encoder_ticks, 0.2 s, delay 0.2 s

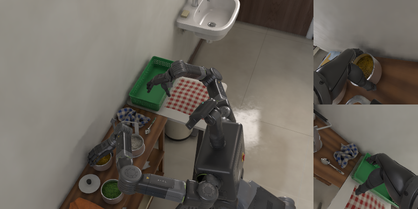R joints 80 68 -28 122 76 -103 41, 456 -329 172, 0 0 -100, 100 0 0, 96, tips 15 -12 123, 21 106 124, 4 106 125, -13 107 122, -28 104 102. L joints 114 13 -104 82 60 -94 109, 639 84 42, 10 9 -99, -76 -64 -14, 96, tips 16 11 122, 21 -110 120, 4 -107 125, -13 -106 121, -28 -104 102. Torso joints 147. Base. Camera 34 998 1656, 21 -63 -75, -95 -31 -1
2953,2820,1733,3440,2910,872,2520,96,15,-12,123,21,106,124,4,106,125,-13,107,122,-28,104,102,3344,2199,860,2985,2729,974,3288,96,16,11,122,21,-110,120,4,-107,125,-13,-106,121,-28,-104,102,147,0,0,2048

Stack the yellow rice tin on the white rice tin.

2956,2820,1734,3440,2911,869,2520,96,15,-12,123,21,106,124,4,106,125,-13,107,122,-28,104,102,3443,2211,905,2974,2795,950,3185,90,14,-2,125,21,-103,123,4,-99,126,-12,-100,123,-28,-105,102,146,0,0,2048
